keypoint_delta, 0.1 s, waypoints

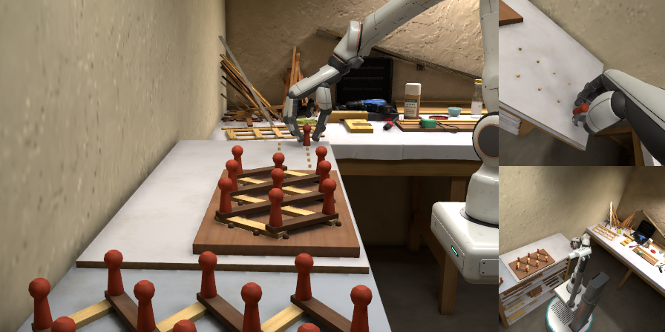R 158 320 1576, 0 100 1, -100 0 5, 19, tips 21 45 176, 34 87 178, 9 84 178, -14 57 94, -31 55 85. Base. Camera 363, 0 25 97, 100 1 0

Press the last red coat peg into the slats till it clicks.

R500502500487500502513499501t500506500i500492500m500492500r500500500l500500500 B500500500
